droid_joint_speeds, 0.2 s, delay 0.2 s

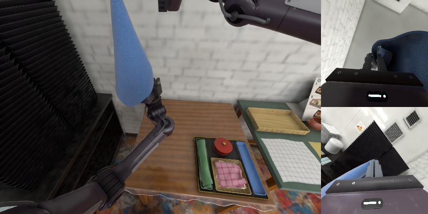R joints 125 26 -107 79 29 44 -100, 498 125 1464, -17 98 0, 57 10 82, 2. L joints 28 -4 -36 79 71 61 -40, 529 113 1256, 8 23 97, -95 31 0, 15. Torso joints 738. Base. Head 6 44. Camera 138 8 1453, 71 8 -70, 11 -99 0

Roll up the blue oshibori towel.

[0.00, 0.00, 0.00, 0.00, 0.00, 0.00, 0.00, 0.97, 0.01, -0.04, 0.03, -0.05, 0.01, 0.07, 0.04, 0.91, 0.000, 0.000, 0.000, 0.00, 0.00, 0.00]
